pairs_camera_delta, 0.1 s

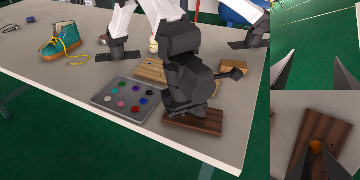R 186 57 563, 29 69 66, 17 65 -74, 22. L 553 -179 652, -9 84 -54, -76 29 58, 75. Camera 448, -6 -77 -64

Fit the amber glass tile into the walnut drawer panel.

R: position x=+1 y=+0 z=+1 rotation rx=-0.1 ry=-0.1 rz=+0.3 grip=-10
